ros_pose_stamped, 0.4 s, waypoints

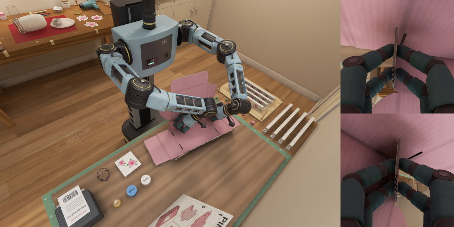R 410 -92 66, -44 -31 -84, 58 -82 0, 0, tips 18 -6 127, 19 8 128, -19 6 127, -19 -7 130. L 467 113 56, -54 2 -84, -3 -100 0, 0, tips 18 4 130, 19 -8 131, -19 -9 131, -19 3 129. Base. Camera 741 -486 782, -45 45 -77, 65 76 6
right_pose: {position: {x: 0.4098, y: -0.0923, z: 0.0665}, orientation: {x: 0.915, y: 0.290, z: -0.266, w: 0.085}}
right_gripper: {position: 0.0000}
right_thumb: {thumb_x: 0.0179, thumb_y: -0.0062, thumb_z: 0.1275}
right_index: {index_x: 0.0186, index_y: 0.0076, index_z: 0.1285}
right_middle: {middle_x: -0.0186, middle_y: 0.0059, middle_z: 0.1272}
right_ring: {ring_x: -0.0186, ring_y: -0.0073, ring_z: 0.1296}
left_pose: {position: {x: 0.4667, y: 0.1130, z: 0.0560}, orientation: {x: -0.959, y: 0.012, z: 0.283, w: 0.005}}
left_gripper: {position: 0.0000}
left_thumb: {thumb_x: 0.0179, thumb_y: 0.0038, thumb_z: 0.1300}
left_index: {index_x: 0.0186, index_y: -0.0080, index_z: 0.1307}
left_middle: {middle_x: -0.0186, middle_y: -0.0091, middle_z: 0.1307}
left_ring: {ring_x: -0.0186, ring_y: 0.0030, ring_z: 0.1289}
base: {forward: 0.0000, left: 0.0000, turn_left: 0.000}

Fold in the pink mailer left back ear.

right_pose: {position: {x: 0.4226, y: -0.1117, z: 0.0689}, orientation: {x: 0.962, y: 0.053, z: -0.266, w: 0.019}}
right_gripper: {position: 0.0021}
right_thumb: {thumb_x: 0.0179, thumb_y: -0.0085, thumb_z: 0.1277}
right_index: {index_x: 0.0186, index_y: 0.0088, index_z: 0.1276}
right_middle: {middle_x: -0.0186, middle_y: 0.0101, middle_z: 0.1274}
right_ring: {ring_x: -0.0186, ring_y: -0.0066, ring_z: 0.1278}
left_pose: {position: {x: 0.4677, y: 0.1122, z: 0.0495}, orientation: {x: -0.959, y: 0.007, z: 0.282, w: 0.006}}
left_thumb: {thumb_x: 0.0188, thumb_y: -0.0225, thumb_z: 0.1117}
left_index: {index_x: 0.0186, index_y: 0.0308, index_z: 0.0989}
left_middle: {middle_x: -0.0186, middle_y: 0.0308, middle_z: 0.0993}
left_ring: {ring_x: -0.0186, ring_y: -0.0302, ring_z: 0.1008}
